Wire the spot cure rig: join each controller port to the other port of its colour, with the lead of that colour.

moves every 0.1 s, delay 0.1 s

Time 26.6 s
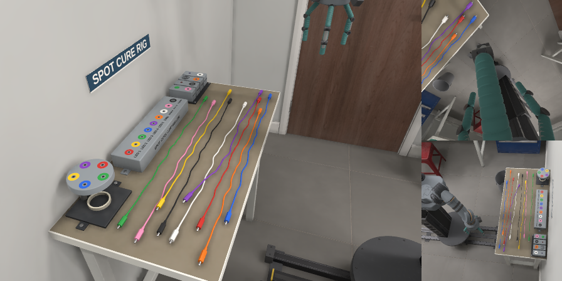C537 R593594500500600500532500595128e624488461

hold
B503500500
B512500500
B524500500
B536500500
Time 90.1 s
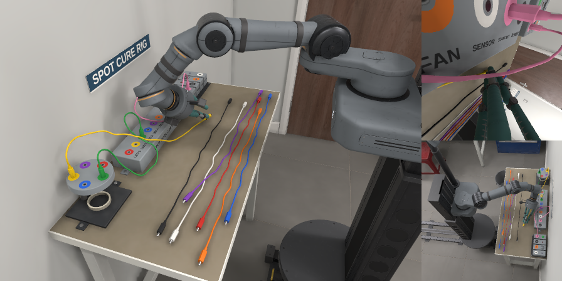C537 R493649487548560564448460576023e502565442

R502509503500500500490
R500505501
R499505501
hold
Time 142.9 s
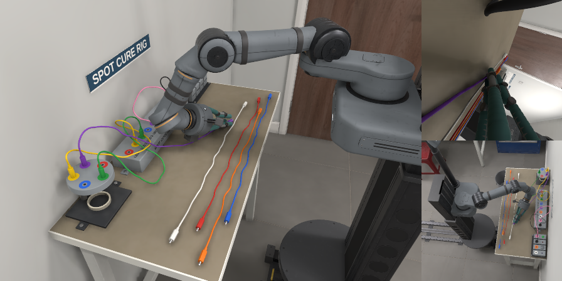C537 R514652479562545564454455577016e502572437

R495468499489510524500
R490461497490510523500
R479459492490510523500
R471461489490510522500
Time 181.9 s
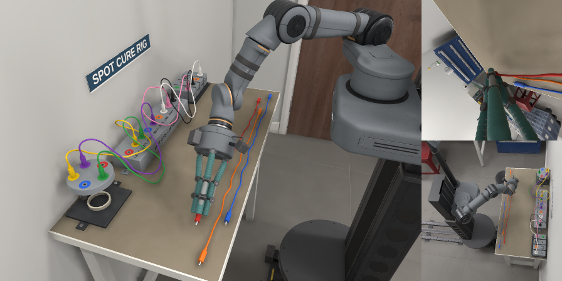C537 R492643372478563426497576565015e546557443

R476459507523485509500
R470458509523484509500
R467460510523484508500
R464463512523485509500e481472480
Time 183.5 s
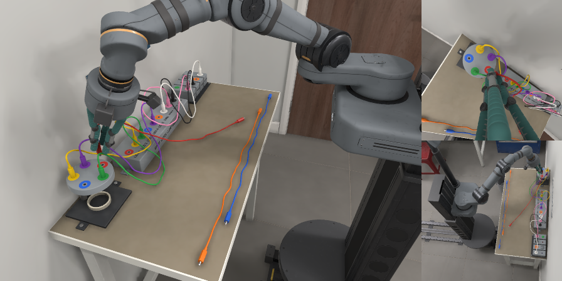C537 R434613393460590517422457545015e515537408

R500507501
hold
hold
hold
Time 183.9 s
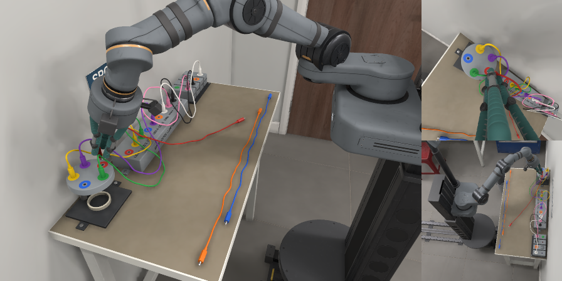C537 R434616394458589519422454542015e515538407

hold
hold
hold
hold
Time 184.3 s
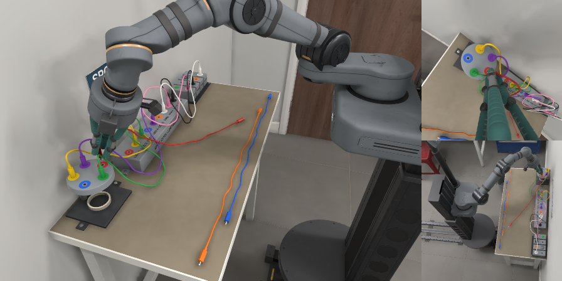C537 R434616394459589519422454543015e515538407

hold
hold
hold
hold
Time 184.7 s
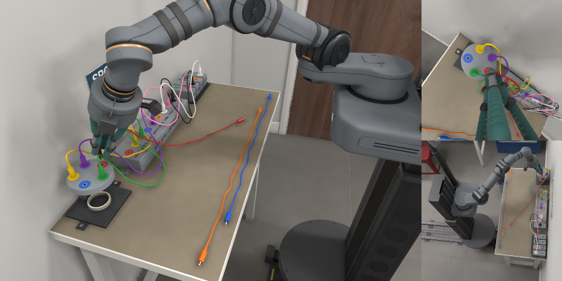C537 R434616394459589519422454543015e515538407

hold
hold
hold
hold
hold
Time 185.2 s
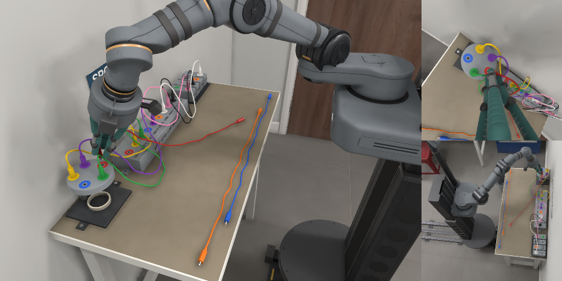C537 R434616394459589519422454543015e515538407

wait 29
R499506500499499499500
R499511500
R499511500
R500508499
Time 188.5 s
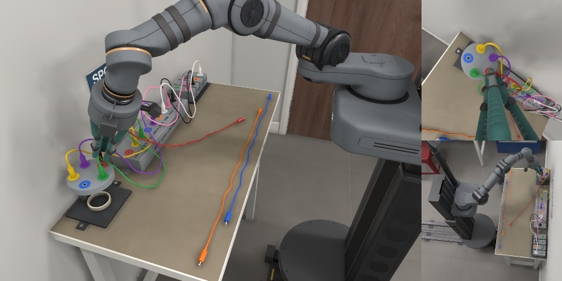C537 R434618394459590518421456542015e515539408

R500507500
R500508501
R500510500
R500512500
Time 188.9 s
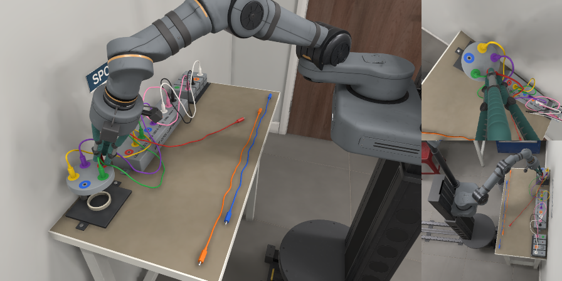C537 R434621394459589518421455542015e514541408

R501514500
R501517499
R501518499
R501518500
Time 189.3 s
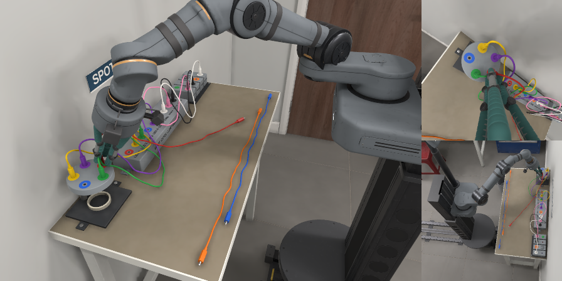C537 R434622393457588518422453542015e515541408

R502518500
R502513500
R501509500
R500505500499500496508
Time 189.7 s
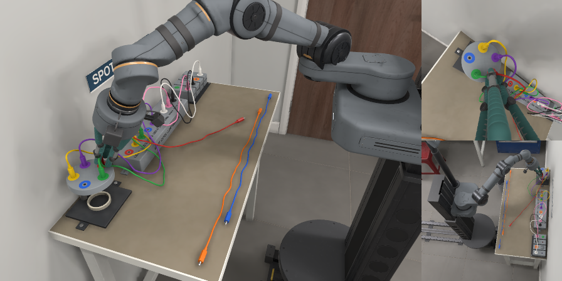C537 R434623393457588518422453542015e515541408

R500502501
R499500501500500499500
R499500501501500500506
hold
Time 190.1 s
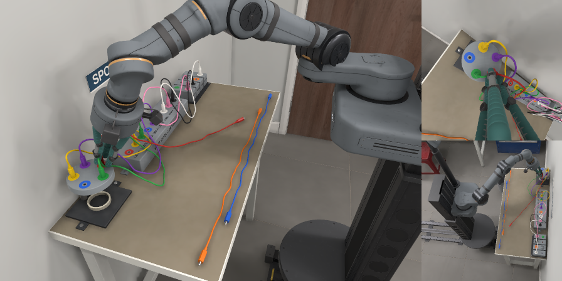C537 R434623393459590517421456542016e514541408

R499499500500500500500
hold
hold
hold
R499500501500500500510
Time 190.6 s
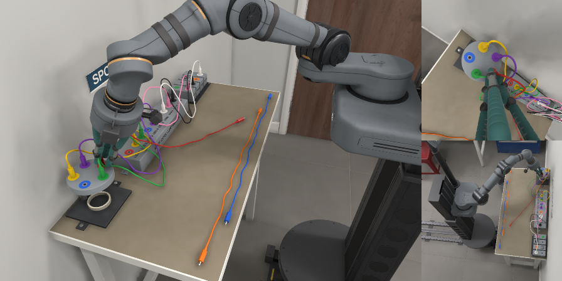C537 R434623394460590517421456543016e514541408

R499500501500500501508
hold
hold
R503495498
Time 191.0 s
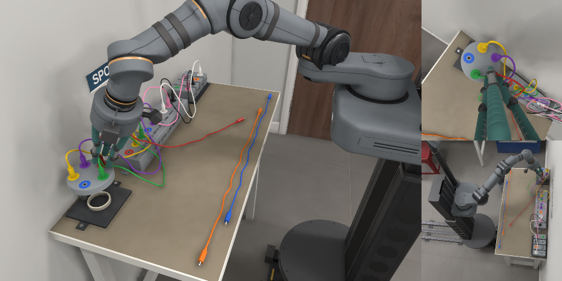C537 R434622394459590517421456543024e514541408

R509484497501501499500
R515474498502504497500
R520469499503508495500
R527466504504512493500
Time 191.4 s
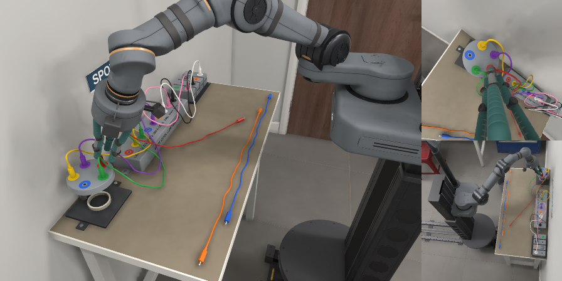C537 R437616393461590519421456544024e516537407

R535466512505514492500
R541471524505514492500
R546480536505513491500
R547490545505514491500e513482522
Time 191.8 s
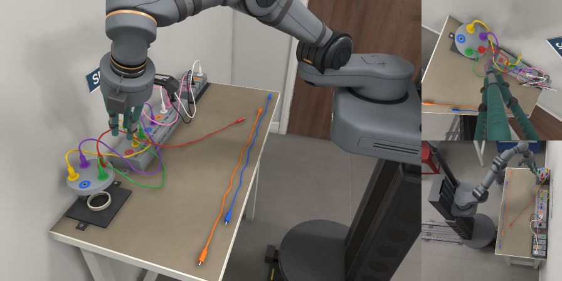C537 R451602398475592530426461556024e521528405

R545500549506514491500
R543508551506514491500
R541513552505514491500
R539517553505514491500
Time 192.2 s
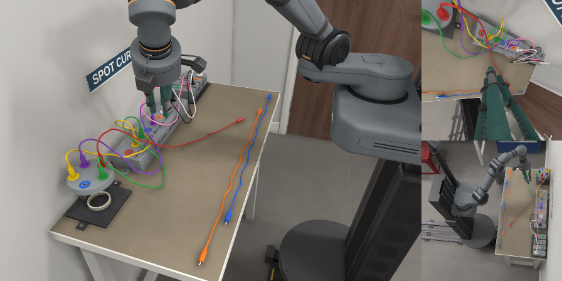C537 R471601418493591540434465567024e527521416

R537521554505514491500
R536524552505514491500
R534526551505514491500
R532529550505513492500
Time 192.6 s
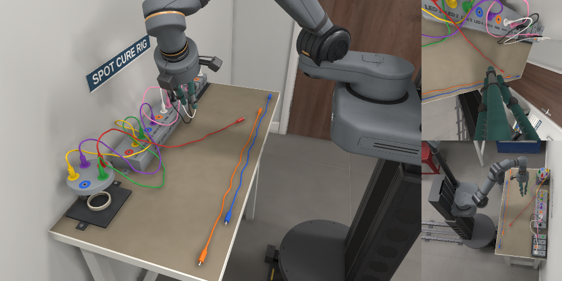C537 R487609441513588546445467577024e527519427

R530531549504513492500
R528532546504513492500
R526533542505514492500
R523532535505513492500
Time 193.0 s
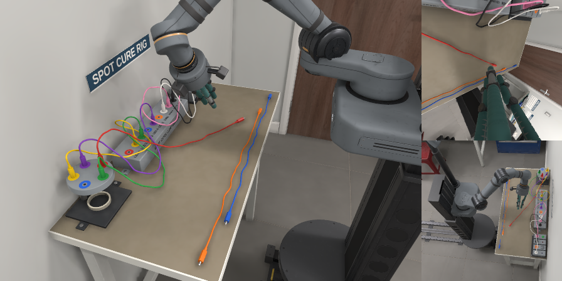C537 R501623463533582547457468585024e521525438

R518531528504513493500
R514528521504511494500
R510525515503508496500
R506518508502504498500
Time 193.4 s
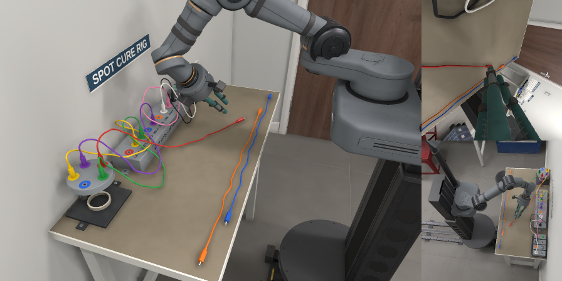C537 R509636476551574545471466589024e512539446

R503509504
hold
R500500500
hold
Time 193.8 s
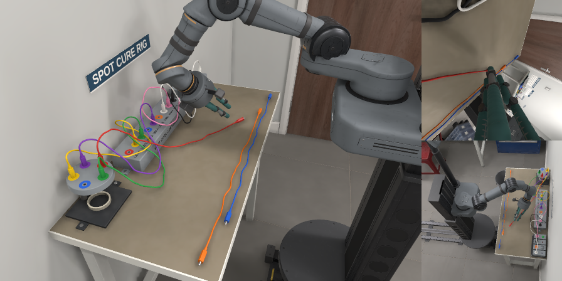C537 R511641478554572544473465590024e509543447

hold
hold
hold
R508505503504500494500
R517509505509499488500
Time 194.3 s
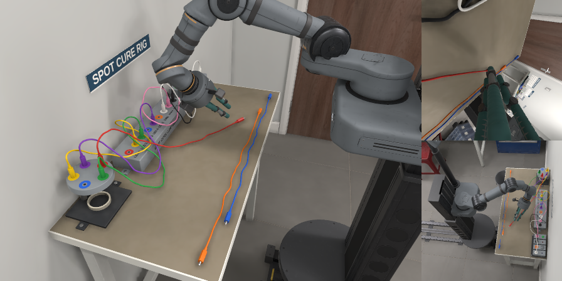C537 R511641478554571544473465590024e510543447

R521514506512499486500
R523516508512499487500
R520518508509499490500
R515518507505499493497
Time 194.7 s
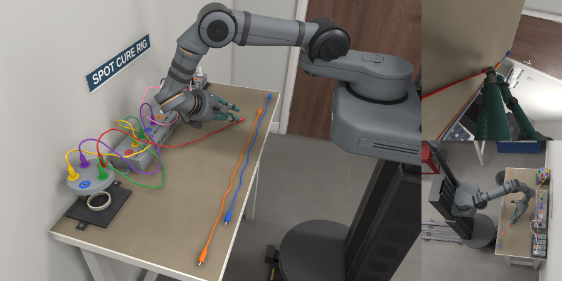C537 R521648481566551555464457583024e503558443

R507514503
R502509501501500500490
R500506500
R500506500
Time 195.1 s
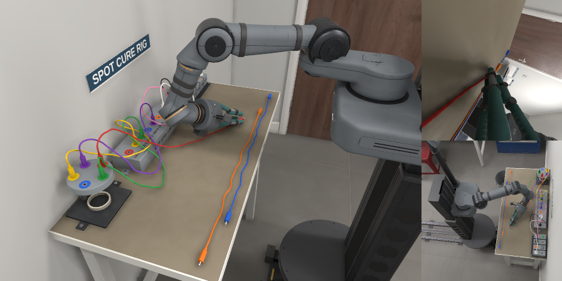C537 R524652483568545558462455581017e502567442

hold
hold
R499506500498500501496
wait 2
R498493499496504510490
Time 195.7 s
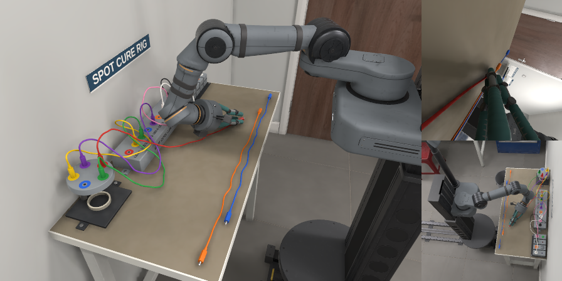C537 R524652482569544558462455581016e502568442

R495479496493508519500e520442520
R489466491493510523500
R482461484493510522500
R470462475494510521500
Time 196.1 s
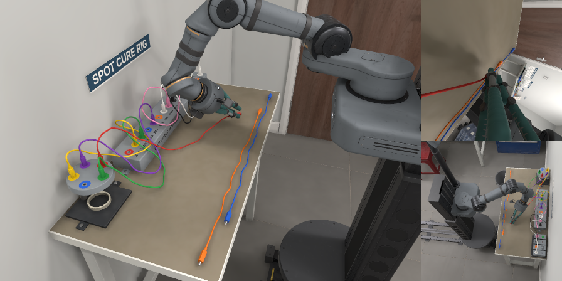C537 R520642480558567546483454587015e509548447

R462465469494510521500
R456469465494510521500
R452472463494509521500
R449476461494509521500
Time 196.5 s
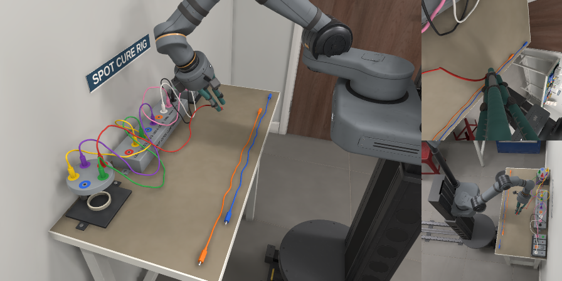C537 R503627466539586532510462592015e520529448

R448481461494509522500
R447484461493509522500
R446487461493509522500
R444491461494509523500
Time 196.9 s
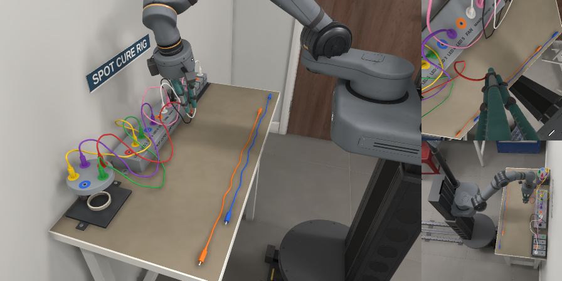C537 R480619449513597520533477591015e524523444

R443496461494509523500
R444501463493509523500
R446507467493509523500e497512492
R453517475494509523500
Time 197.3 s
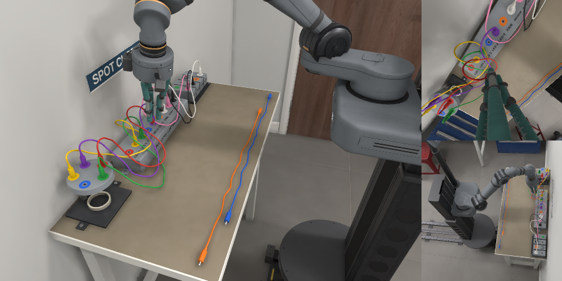C537 R456618433482598512550499586015e523524438

R462526483494509522500
R478530490495506517500
R491528496497503511500
R498519499498501505500
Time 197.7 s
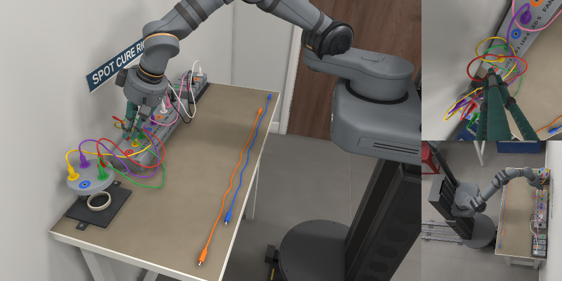C537 R442628426458590509557519580015e522531436

R500509500
hold
hold
hold
hold
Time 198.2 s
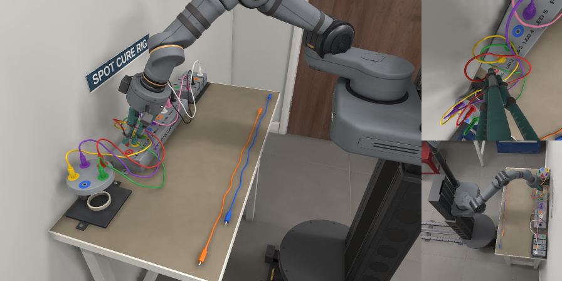C537 R442632426455589508557522579015e522534436

hold
R500506501
R501511501500499501500
R500510501
R500507500
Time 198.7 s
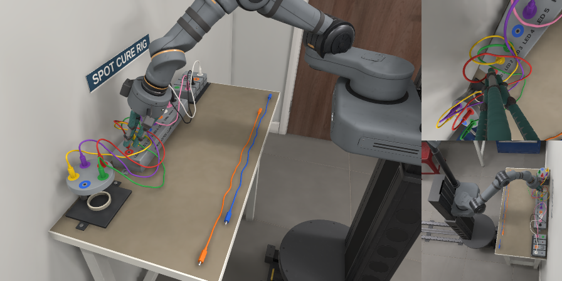C537 R442635426455589507556522580015e521535437

R500507500
R500508500
R500508500
R501510500
